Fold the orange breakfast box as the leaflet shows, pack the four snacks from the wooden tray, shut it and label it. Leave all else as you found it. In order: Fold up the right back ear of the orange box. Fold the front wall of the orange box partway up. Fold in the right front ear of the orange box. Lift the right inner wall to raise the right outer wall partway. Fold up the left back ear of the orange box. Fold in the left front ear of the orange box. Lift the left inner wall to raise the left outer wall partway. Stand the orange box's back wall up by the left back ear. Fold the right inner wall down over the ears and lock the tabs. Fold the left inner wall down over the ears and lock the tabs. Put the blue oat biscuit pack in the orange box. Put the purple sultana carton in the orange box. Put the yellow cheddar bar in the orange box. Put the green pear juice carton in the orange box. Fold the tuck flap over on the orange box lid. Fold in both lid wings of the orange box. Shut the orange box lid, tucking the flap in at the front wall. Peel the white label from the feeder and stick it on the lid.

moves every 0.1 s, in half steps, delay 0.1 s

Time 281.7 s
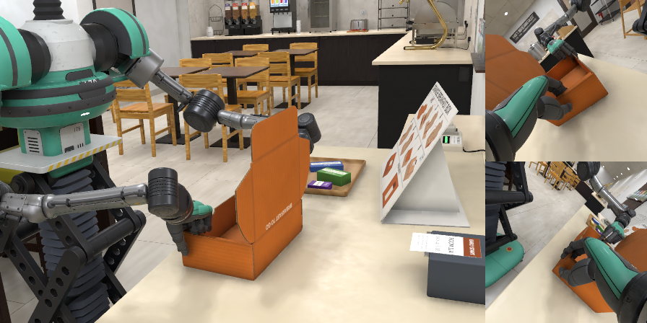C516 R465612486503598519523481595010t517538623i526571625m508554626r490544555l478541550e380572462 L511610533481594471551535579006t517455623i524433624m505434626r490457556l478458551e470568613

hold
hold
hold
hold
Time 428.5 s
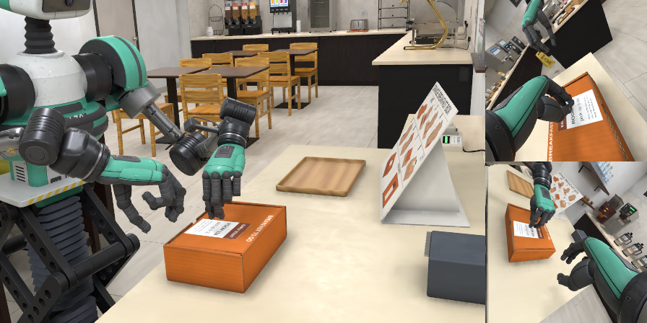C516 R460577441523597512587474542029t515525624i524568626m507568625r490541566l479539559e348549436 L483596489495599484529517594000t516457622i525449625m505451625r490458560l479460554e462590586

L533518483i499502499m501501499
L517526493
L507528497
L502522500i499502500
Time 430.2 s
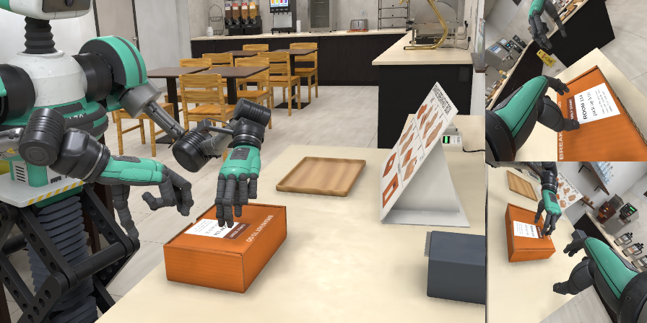C516 R460577441523597512587474542078t514500625i524593626m507593626r490541566l479539559e348549436 L488594489496598483526517595078t516502624i524410626m507407626r490459563l479461559e464588586

L522462589496478501500t499499500r500500502
L528466610496472501500r500500501e488524583
L530468621496468501500r500501501
L530470623496468501500
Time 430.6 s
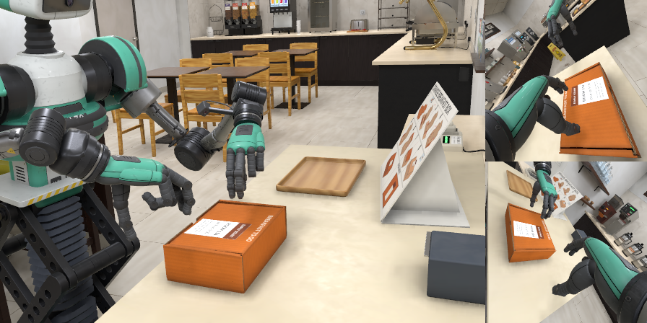C516 R460577441523597512587474542080t514499625i524594626m507594626r490541566l479539559e348549436 L493587509499598479509521597080t515501624i524406626m507405625r490459565l478461560e463592601

L532472625496468499500
L532472623496468499500
L532472623496468501500e467506574
L529472616496470501500e467506561
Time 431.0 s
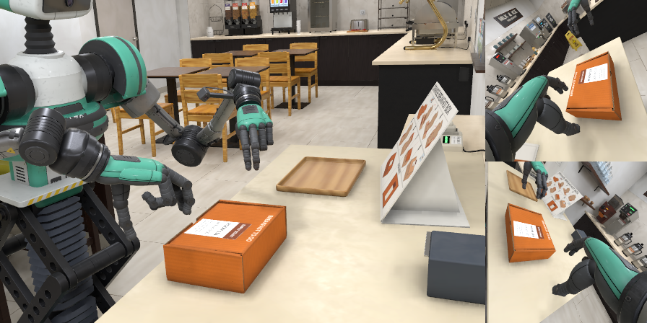C516 R460577441523597512587474542080t514499625i524594626m507594626r490541566l479539559e348549436 L500581533504597476487525596080t515501624i524406626m507405625r490460566l478461560e457593618

L527476604498472502500e469504550
L520482576500480500500
L512490538500490500500
L504498511
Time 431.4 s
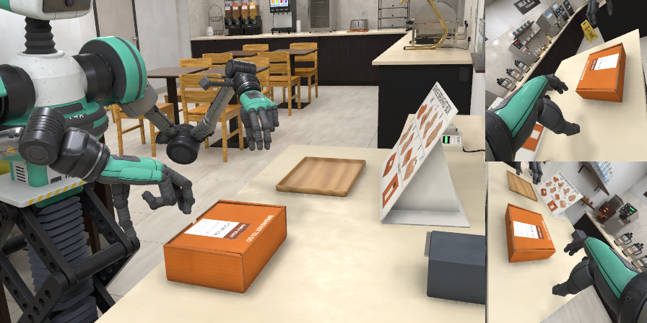C516 R460577441523597512587474542080t514499625i524594626m507594626r490541566l479539559e348549436 L504577549508597475473526593080t515501624i524406626m507405625r490460566l478461560e452594626

hold
hold
hold
hold
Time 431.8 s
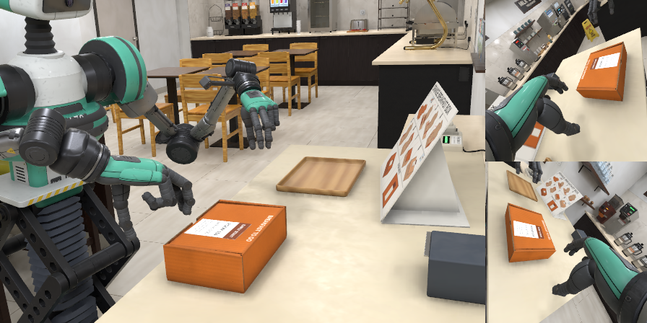C516 R460577441523597512587474542080t514499625i524594626m507594626r490541566l479539559e348549436 L504578549508597475473526593080t515501624i524406626m507405625r490460566l478461560e452594626

hold
hold
hold
hold
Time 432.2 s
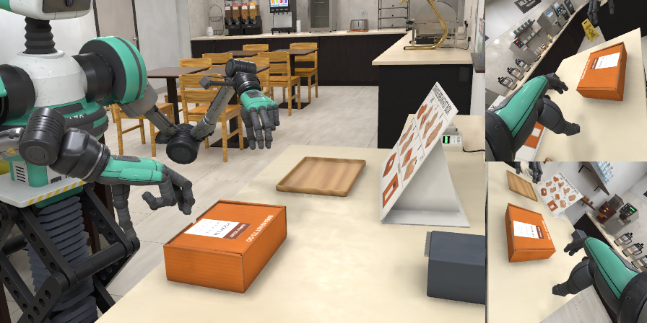C516 R460577441523597512587474542080t514499625i524594626m507594626r490541566l479539559e348549436 L504578549508597475473526593080t515501624i524406626m507405625r490460566l478461560e452594626

hold
hold
hold
hold
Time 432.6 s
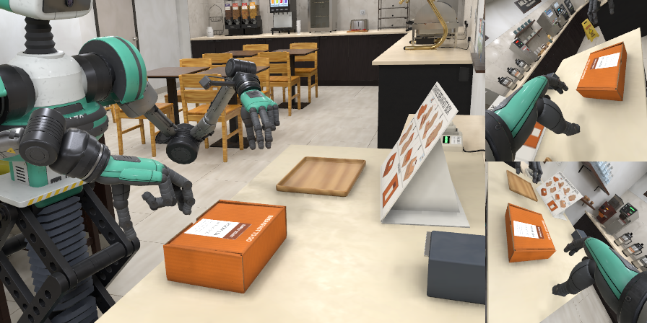C516 R460577441523597512587474542080t514499625i524594626m507594626r490541566l479539559e348549436 L504578549508597475473526593080t515501624i524406626m507405625r490460566l478461560e452594626

done
